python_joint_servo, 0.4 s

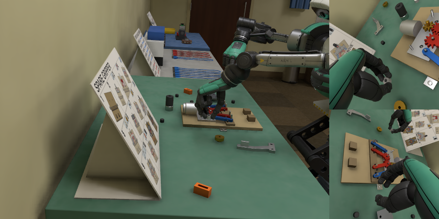R joints 103 52 -78 121 92 -65 9, 452 -50 132, 0 -1 -100, 49 87 -1, 22, tips 15 29 124, 24 65 125, 6 65 125, -10 41 66, -22 39 60. L joints 130 62 -122 100 96 -45 7, 588 251 73, 1 1 -100, -88 48 0, 7, tips 15 -34 124, 24 -55 125, 6 -57 125, -10 -43 56, -22 -42 51. Torso joints 180. Base. Camera 746 1239 446, -1 -94 -35, -100 -1 5
right.servo_j([1.805, 0.915, -1.364, 2.104, 1.601, -1.132, 0.156])
right.gripper.move(0.022)
right.move_thumb(0.015, 0.029, 0.124)
right.move_index(0.024, 0.065, 0.125)
right.move_middle(0.006, 0.065, 0.125)
right.move_ring(-0.010, 0.041, 0.066)
right.move_little(-0.022, 0.039, 0.060)
left.servo_j([2.267, 1.088, -2.126, 1.753, 1.682, -0.781, 0.119])
left.gripper.move(0.007)
left.move_thumb(0.015, -0.034, 0.124)
left.move_index(0.024, -0.055, 0.125)
left.move_middle(0.006, -0.057, 0.125)
left.move_ring(-0.010, -0.043, 0.056)
left.move_little(-0.022, -0.042, 0.051)
torso.move(0.180)
base.move(0.000, 0.000, 0.000)

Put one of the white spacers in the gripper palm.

right.servo_j([1.796, 0.913, -1.356, 2.104, 1.596, -1.136, 0.157])
right.move_thumb(0.015, 0.028, 0.124)
right.move_middle(0.006, 0.066, 0.125)
right.move_little(-0.021, 0.039, 0.060)
left.servo_j([2.270, 0.848, -2.145, 1.781, 1.463, -0.764, 0.641])
left.gripper.move(0.000)
left.move_thumb(0.017, -0.045, 0.121)
left.move_index(0.022, -0.048, 0.123)
left.move_middle(0.006, -0.052, 0.123)
left.move_ring(-0.011, -0.044, 0.055)
